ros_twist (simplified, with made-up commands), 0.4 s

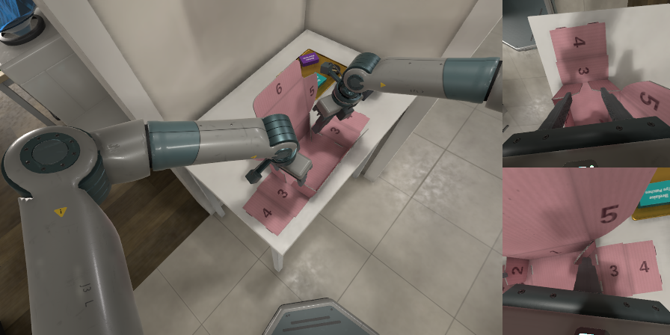R 764 -99 858, 16 25 -96, 40 -90 -17, 0. L 605 26 888, 15 -17 -97, 74 67 0, 72. Base. Camera 288 115 1539, 48 2 -88, -14 -99 -10

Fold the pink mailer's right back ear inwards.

right_twist: {linear: {x: 0.004, y: -0.009, z: 0.000}, angular: {x: 0.00, y: -0.02, z: 0.01}}
right_gripper: {position: 0.000}
left_twist: {linear: {x: 0.000, y: 0.001, z: 0.000}, angular: {x: 0.00, y: 0.00, z: 0.00}}
left_gripper: {position: 0.073}
cmd_vel: {linear: {x: 0.000, y: 0.000}, angular: {z: 0.000}}
